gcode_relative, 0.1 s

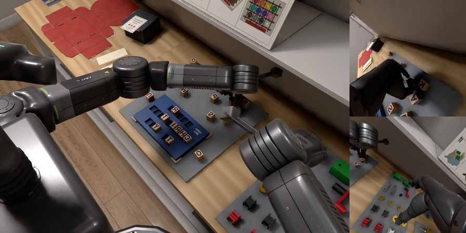R 434 -212 1031, 0 0 -100, 100 0 0, 96, tips 15 -12 123, 21 106 124, 4 106 125, -13 107 122, -28 104 102. L 623 110 820, 0 0 -100, -43 -90 0, 13, tips 15 -27 124, 15 -67 125, 7 -44 74, -10 -40 66, -22 -39 59. Base. Camera 115 -338 1612, 32 52 -79, 77 -63 -11

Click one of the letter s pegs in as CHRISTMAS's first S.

T2 G91 G1 X0.4 Y-0.1 Z-0.4 A0.0 B0.0 C0.0 S7.4
